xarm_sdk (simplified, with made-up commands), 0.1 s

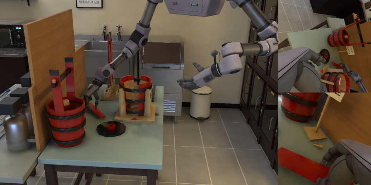R 369 -458 31, 3 18 -98, 96 -26 -1, 29, tips 14 24 124, 22 68 125, 5 69 124, -12 42 56, -28 39 52. L 278 163 363, -30 -95 -8, -72 17 67, 96, tips 15 12 123, 26 -105 124, 5 -106 125, -16 -106 122, -40 -102 103. Base. Camera 1441 898 795, -69 -62 -37, -67 74 0
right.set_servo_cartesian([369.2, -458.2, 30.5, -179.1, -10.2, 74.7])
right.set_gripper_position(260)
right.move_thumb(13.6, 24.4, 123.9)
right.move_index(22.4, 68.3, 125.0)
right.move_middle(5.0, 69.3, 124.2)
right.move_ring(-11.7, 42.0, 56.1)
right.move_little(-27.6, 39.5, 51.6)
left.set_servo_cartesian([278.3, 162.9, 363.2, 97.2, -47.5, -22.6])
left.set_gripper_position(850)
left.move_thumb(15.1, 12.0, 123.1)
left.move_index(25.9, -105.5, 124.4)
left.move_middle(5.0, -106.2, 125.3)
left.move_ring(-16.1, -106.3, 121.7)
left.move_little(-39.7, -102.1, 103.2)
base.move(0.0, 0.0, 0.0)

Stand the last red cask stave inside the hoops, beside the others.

right.set_servo_cartesian([369.4, -458.4, 28.1, -179.2, -10.3, 74.7])
right.set_gripper_position(131)
right.move_thumb(17.3, 50.6, 115.4)
right.move_index(21.6, 55.2, 121.5)
right.move_middle(5.0, 58.7, 121.1)
right.move_ring(-11.5, 41.3, 56.5)
right.move_little(-27.2, 39.0, 52.1)
left.set_servo_cartesian([278.2, 162.8, 363.2, 97.2, -47.5, -22.5])
left.move_thumb(15.0, 12.0, 123.1)
left.move_index(25.9, -105.4, 124.4)
